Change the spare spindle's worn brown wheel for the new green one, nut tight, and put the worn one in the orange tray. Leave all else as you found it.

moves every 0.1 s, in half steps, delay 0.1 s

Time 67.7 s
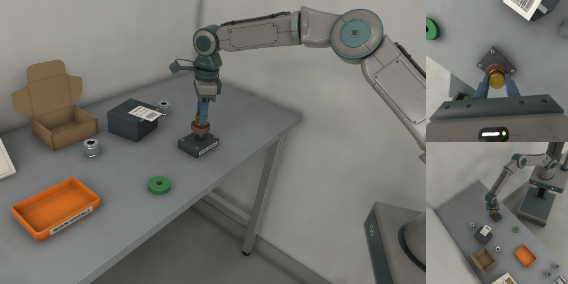C533 R505617456500600500472500596034e580537416

R501498502499386498500
R501498502499386498500
R501498502499386498500
R501498502499386498500e512516521
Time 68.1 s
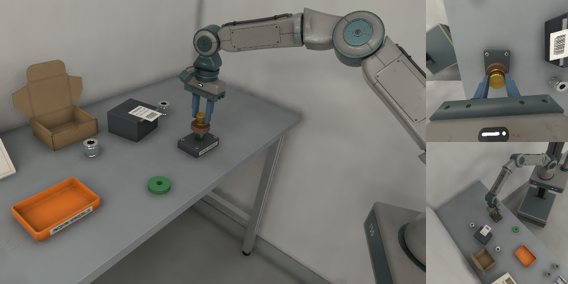C533 R505617456499600500412499547034e583539420

R501498502499386498500
R501498502499386498500
R501498502499386498500
R501498502499388498500e507520518
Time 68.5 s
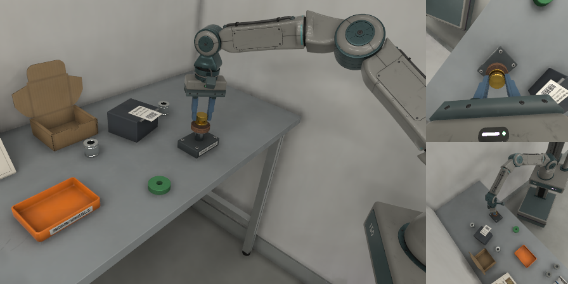C533 R505617456499600500405499469034e585541424

R501496502499388498500
R501496502499386498500
R500496500499386498500e504518515
R500496500499386498500
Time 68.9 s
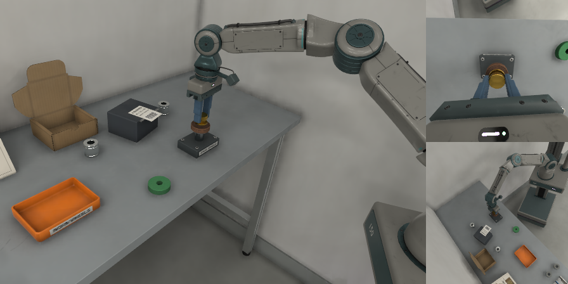C533 R505617456499600500456500410034e587544427

R500496500499386498500
R500496500500386500500e505518512
R500496500500386500500
R500496500500386500500
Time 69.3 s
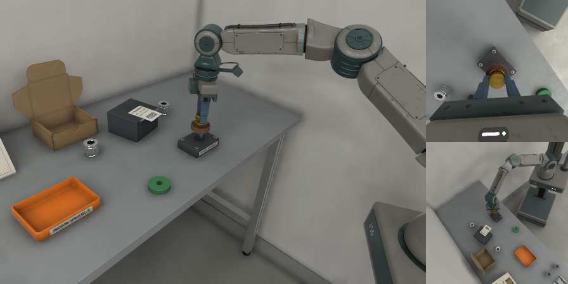C533 R505617456500600500533500406034e588548430

R500494500499386498500e503518510
R500494500499386498500
R500494500499386498500
R500494500499386498500
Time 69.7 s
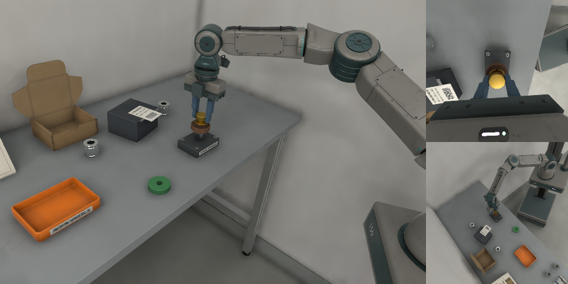C533 R505617456500600501591500458034e589551432

R500494500499386498500e502518509
R502494499499386498500
R502494499499386498500
R502494499499386498500e499516506
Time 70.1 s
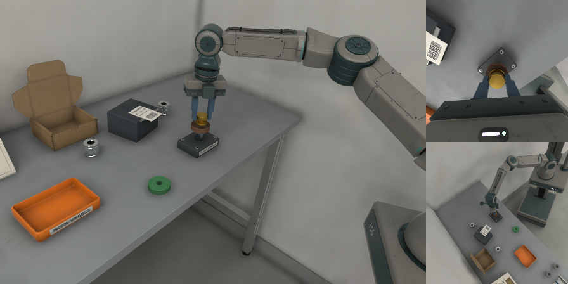C533 R505616456499600501593500536034e590554434

R502494499499398498500
R502494499499428498500
R502494499499458498500
R502496499499474498500
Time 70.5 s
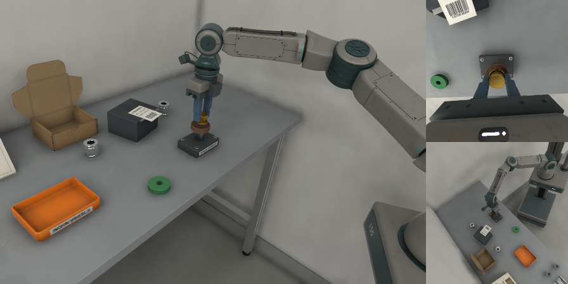C533 R505616456500600500555500584034e591557435

R500500500500478500500
R500500500500478500500
R502498499500478500500
R502498499500478500500
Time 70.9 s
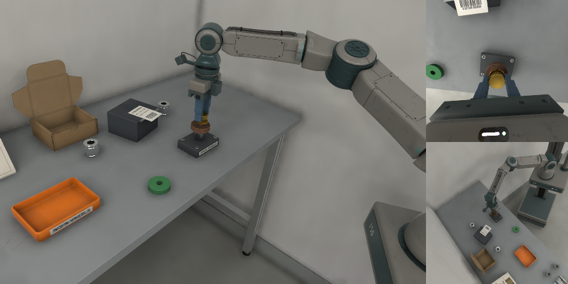C533 R505616456500600500541500591034e590557435

R500500497500476500500e499514506
R496500493499474498500e496560517
R500498497499480498500e493592524
R503492500e497572515
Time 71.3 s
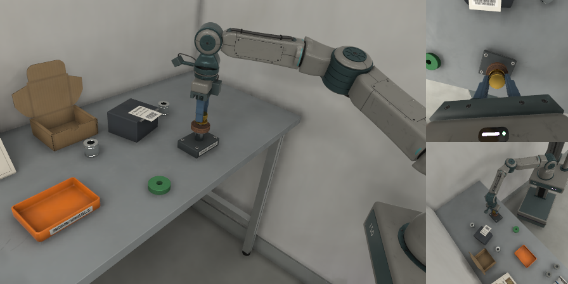C533 R505615456500600501524499597034e590561436

R503488500e497534505
Re497508500
hold
R500498500
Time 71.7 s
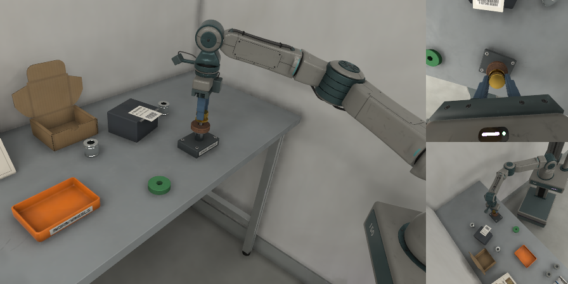C533 R505614456500600500523500597034e590571438

hold
hold
R500490500500506500500
R501482502500514500500
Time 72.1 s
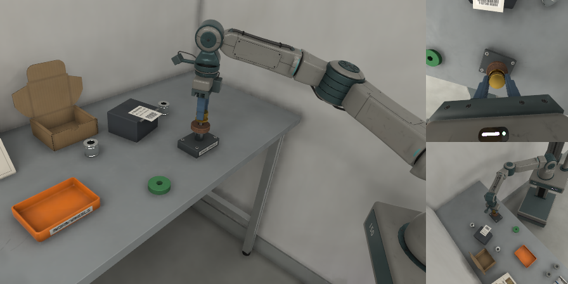C533 R505614456500600500523500597034e590571438

R509472508500524500500
R524470519500532500500
R554480544500534500500e546494522
R579498565500534500500e566504534
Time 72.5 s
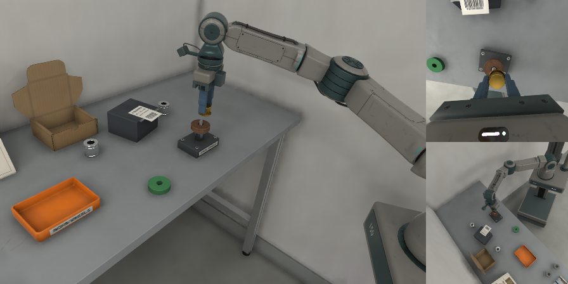C533 R508609459500600500540500592034e591568438

R591512576500532500500e579510536
R587522571500530500500e579512531
R572548560500526500500e566526526
R557576547500524500500e552544522
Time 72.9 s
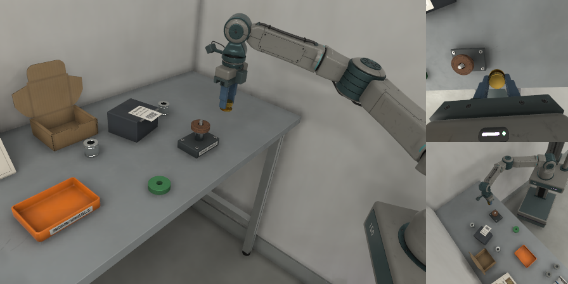C533 R526612473500600500559500581034e606569445

R532600526500516500500
R512604508502510499500
R502584499502506499500
R499560498e504536502
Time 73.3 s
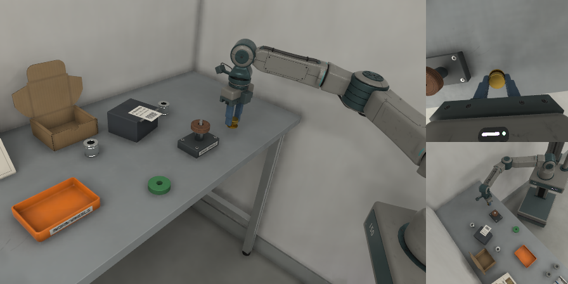C533 R531629478500600500567500574034e614579448

R500536500
R502524499
hold
hold
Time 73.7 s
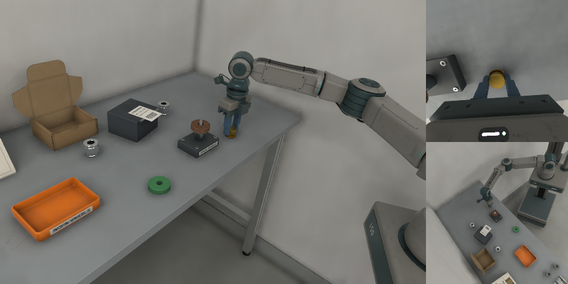C533 R531638478500600501568500573034e614584449

R500504500
hold
R500500500500500500500
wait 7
R500498500500500500520
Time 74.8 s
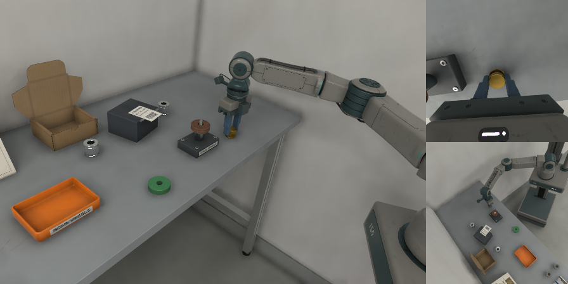C533 R531638478500600500568500573034e614584449

R500500500
hold
hold
hold
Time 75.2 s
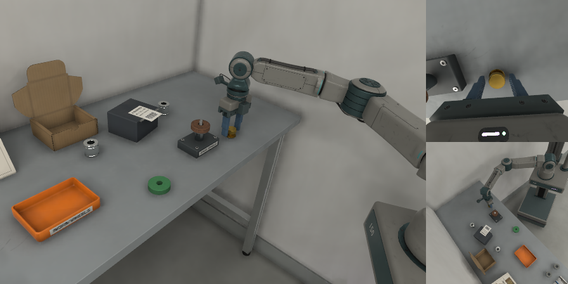C533 R531638478500600500568500573054e614584449

R500492500
R500480500
R498456501504500505500
R495430504511498514518e529470504
R493412504519496523500e549464506
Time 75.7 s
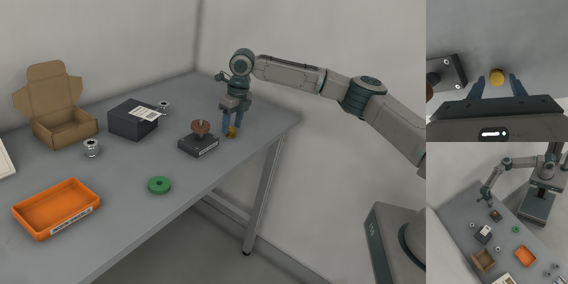C533 R531636478500600500568500573054e615582449

R487408500523496528500e553466505
R473420486523496528500e541470503
R453438468524496529500e524482501
R434462451523496528500e504490499
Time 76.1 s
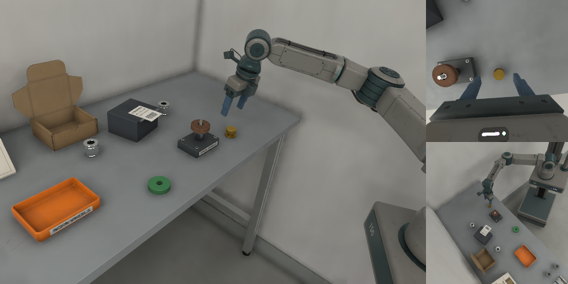C533 R528617478481597515566501575072e624575450

R421482435522496526500e483500498
R415494428520496525500e472506497
R416502426520496525500e463512496
R435518442517498520500
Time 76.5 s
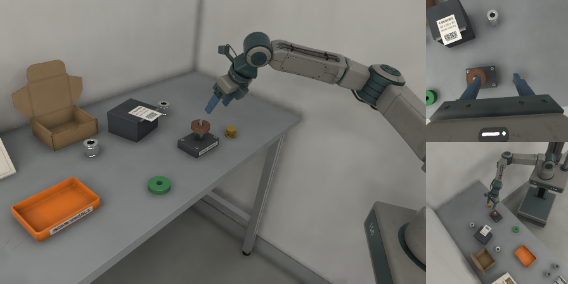C533 R516611468465589528564501577072e622574450

R458544465511498514500
R480556485505498509500
R493548495e505534503
R499530498501500502500
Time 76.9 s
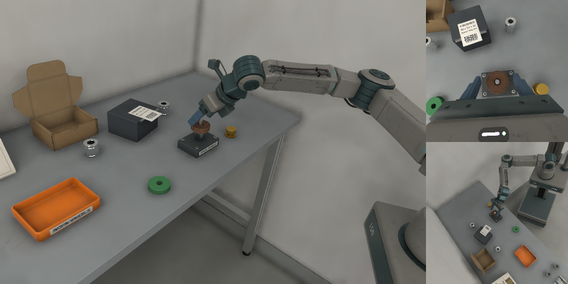C533 R503619457453581536563501578072e618578449

R502514499
hold
hold
hold
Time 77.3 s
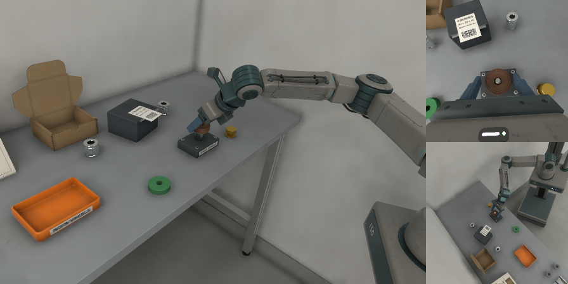C533 R503622457453580537563501578072e618581449

R500500500500500500460
R500500500500500500460
R500500500500500500460
R499500498500500500490
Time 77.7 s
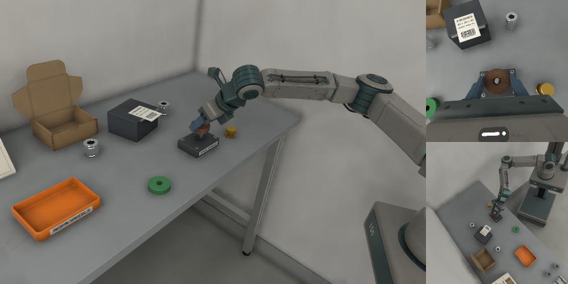C533 R504623457453580537563501578057e618581450

R500500500500500500490
R500490500500500500490
R501478502
R501458502498498501500e502480499
R501446502500496500500e504480499
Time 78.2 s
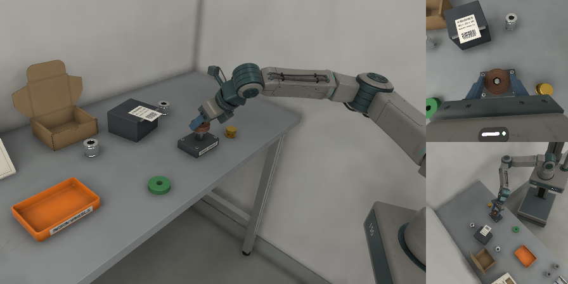C533 R504621457453580537563501578057e618579449

R486444486500492500500
R460454461501486502500
R438472437501484502500e445488486
R426494426501484502500e431498482
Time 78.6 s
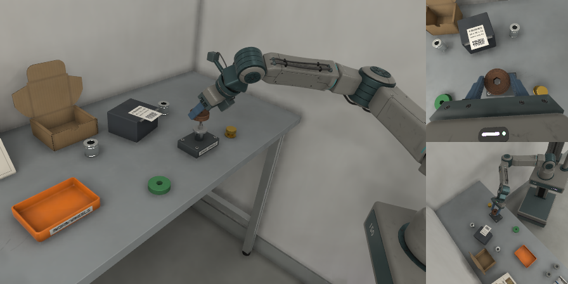C533 R501611454451580534558502581057e615575448

R422508421500486500500e424502477
R421510420500488500500e423502473
R421510417501488502500e419506468
R421510420500488503500e422508465
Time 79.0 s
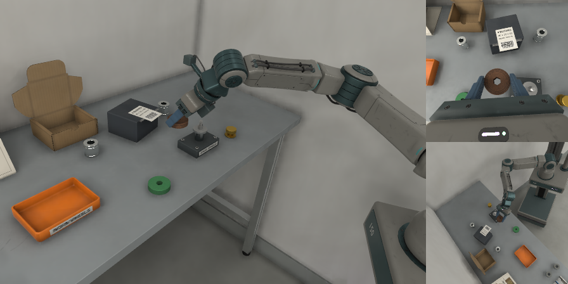C533 R485611439448580529550501587057e600574444

R421512420500486503500e424504461
R421510420501486502500e426506457
R423510419501486502500e425510453
R423510419500488500500e426512447
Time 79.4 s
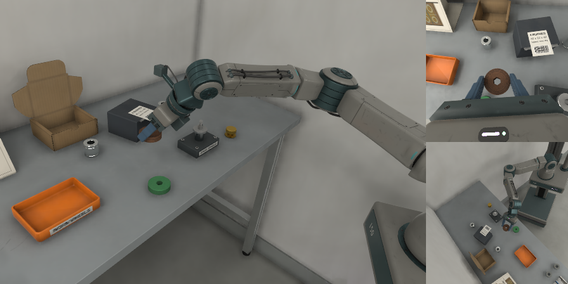C533 R469613422444579524541501591057e585576436

R424510420500488500500e426506442
R423510419501488502500e427504436
R423510419501486502500e431506432
R423510419500486503500e434510430
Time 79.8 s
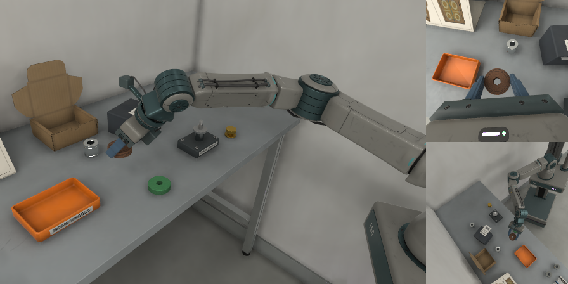C533 R453615406443580519533501594057e569577424

R422510421500488503500e437512423
R422510421501488502500e435510411
R428520425501486502500e440516412
R433530431501486502500e448522411
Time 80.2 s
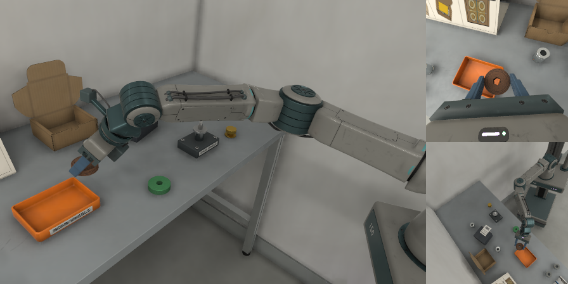C533 R439617392441579514526502597057e556579408

R453538453500490503500
R478540477501494502500
R496526495501496502500
R503512503
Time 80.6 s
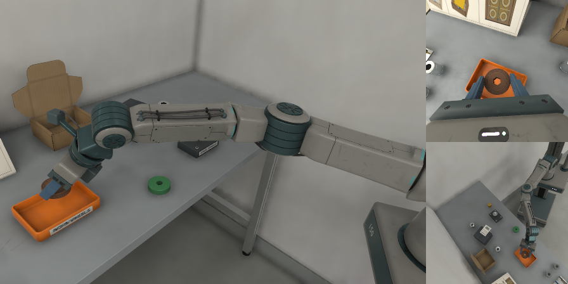C533 R427625379439579510517501598057e548584395

hold
hold
R500500500
R499510498
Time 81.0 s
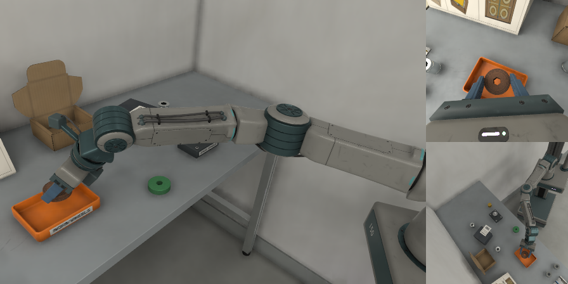C533 R427626379439579509516501599057e548585395

R499522496
R498538494
R496546493
R496542493
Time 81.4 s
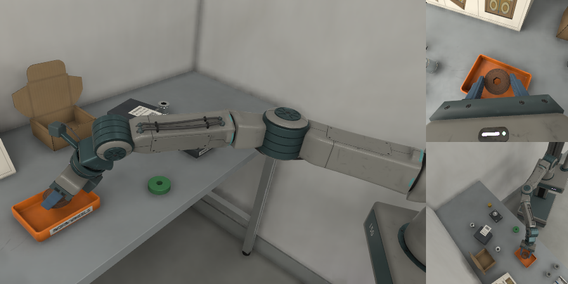C533 R427632378439579509516501599057e548586394

R499530496e499520496
R500520500e502518499
R500514500
R500508500
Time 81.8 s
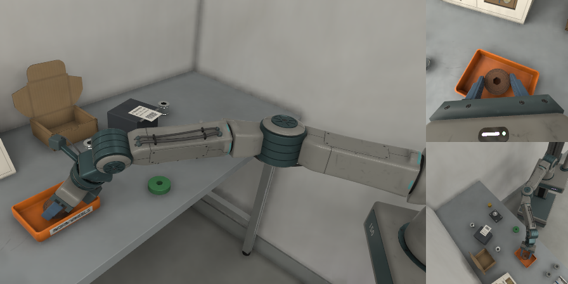C533 R426638378439579509516501599057e548590393

hold
hold
R500500500
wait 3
R500500500500500500511
hold
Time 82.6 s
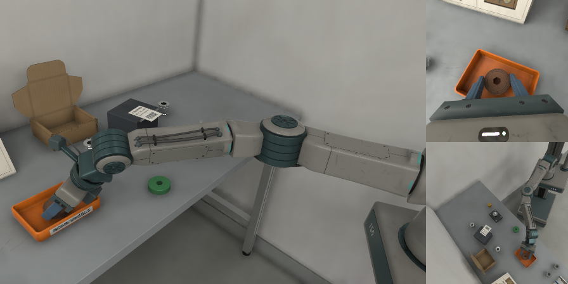C533 R426638378439578509516501599057e548590393

hold
R500500500
R500496500
R500482500
R501460502499502498500
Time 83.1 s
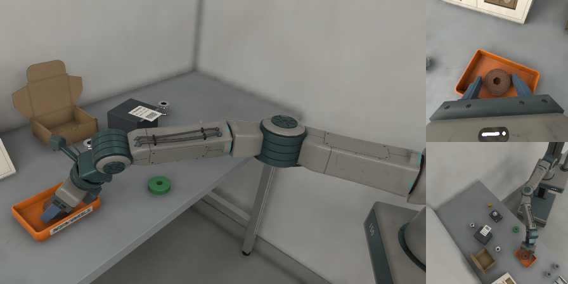C533 R426637377439579509516501599068e548590393

R505428503499508498500
R520414512500514500510e508454519
R555432530500524500500e532462561
R587464550499530498500e548474590
